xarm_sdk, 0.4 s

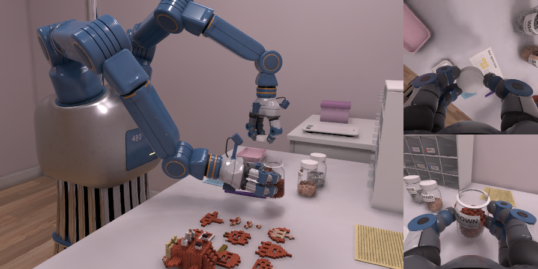R 638 -139 87, 92 37 -16, 37 -93 0, 43, tips 0 -32 115, 16 34 117, -15 34 117. L 550 107 133, 0 0 -100, 85 -52 0, 32, tips 0 30 115, 16 -24 116, -17 -24 117. Camera 839 -897 359, -44 87 -22, 89 45 2
right.set_servo_cartesian([638.3, -139.2, 86.5, -179.6, -81.1, 21.3])
right.set_gripper_position(319)
right.move_thumb(0.0, -31.6, 114.9)
right.move_index(15.6, 34.1, 117.2)
right.move_middle(-15.2, 33.9, 117.1)
left.set_servo_cartesian([550.3, 107.5, 133.1, 179.7, -0.1, 58.6])
left.set_gripper_position(237)
left.move_thumb(0.0, 30.3, 114.7)
left.move_index(16.1, -24.3, 116.4)
left.move_middle(-16.8, -24.1, 116.6)

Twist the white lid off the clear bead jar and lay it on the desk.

right.set_servo_cartesian([719.0, -181.0, 83.6, -178.9, -81.1, 13.3])
right.set_gripper_position(210)
right.move_thumb(0.0, -12.7, 106.0)
right.move_index(15.3, 17.0, 111.2)
right.move_middle(-14.8, 17.0, 111.1)
left.set_servo_cartesian([549.2, 158.2, 71.9, 179.8, -0.3, 58.6])
left.set_gripper_position(122)
left.move_thumb(0.0, 18.9, 110.4)
left.move_index(2.0, -15.8, 111.2)
left.move_middle(-2.4, -13.6, 110.4)
